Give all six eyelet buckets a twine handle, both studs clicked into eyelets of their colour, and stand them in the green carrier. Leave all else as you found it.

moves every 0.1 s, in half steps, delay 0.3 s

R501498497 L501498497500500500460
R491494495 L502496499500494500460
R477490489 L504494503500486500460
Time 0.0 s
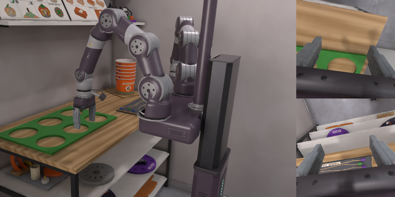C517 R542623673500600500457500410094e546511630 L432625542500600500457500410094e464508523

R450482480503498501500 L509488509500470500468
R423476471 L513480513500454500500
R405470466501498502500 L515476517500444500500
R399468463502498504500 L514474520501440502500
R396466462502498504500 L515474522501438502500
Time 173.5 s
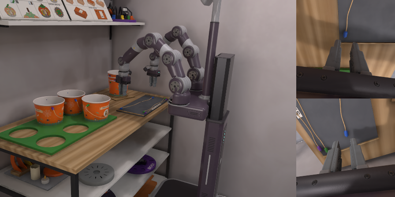C517 R511633771500600500419500559022e552526743 L460634699499600500582501442022e506536664

R499572498 L504572503499500498500
R502580499 L504580503
R504574498 L503574501
R504558498 L502558499
R503540496 L504540498
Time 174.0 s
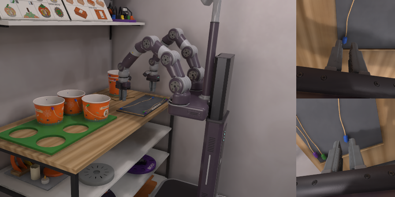C517 R511647771501600500419500559018e544533748 L461648700501600499582499442018e501543668

R503522496 L502522499
R501508497 L501508497
hold
hold
hold
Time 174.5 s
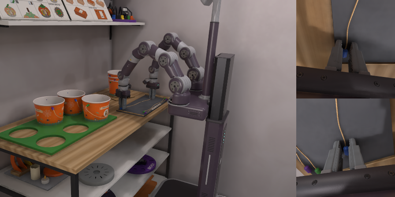C517 R511657771500600500419500559018e539539751 L461658700500600500582499442018e498549671

R502498499
R502498499500500500482 L502500499500500500482
hold
hold
hold
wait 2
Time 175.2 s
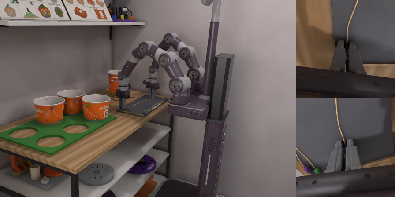C517 R512657771500600500419500559010e539539751 L461658700500600500582499442010e498549671

hold
hold
R502496499 L502496499
R501488497 L502488499
R500478496 L502478499
R496458491501498502500 L507458505500502500500
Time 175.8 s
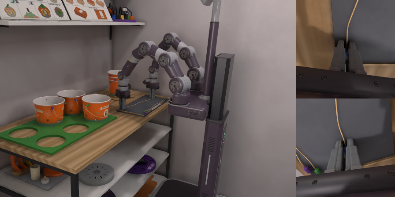C517 R512657771500600500419500559010e539539751 L461658700500600499582499442010e498549671

R489442487501494502500 L511440513501508502500
R487436487505476502500 L508434521503528505500
R481438489509454505500 L502438526504550509500
R478442495512436505500 L495444529506570513500
R479448502514424506500 L491448531507584514500
